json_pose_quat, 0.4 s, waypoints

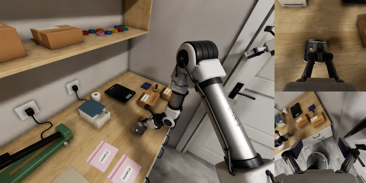R 591 -226 451, 52 44 -73, 37 -89 -26, 96. L 523 362 57, 52 44 -74, 65 -76 0, 12. Camera 78 554 659, 76 -24 -61, -23 -97 9
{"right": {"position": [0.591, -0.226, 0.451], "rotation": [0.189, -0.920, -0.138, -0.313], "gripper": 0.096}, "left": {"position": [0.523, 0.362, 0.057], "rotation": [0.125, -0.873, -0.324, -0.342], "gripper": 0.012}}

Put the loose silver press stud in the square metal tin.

{"right": {"position": [0.591, -0.227, 0.451]}, "left": {"position": [0.522, 0.364, 0.033], "rotation": [0.126, -0.874, -0.319, -0.345], "gripper": 0.007}}
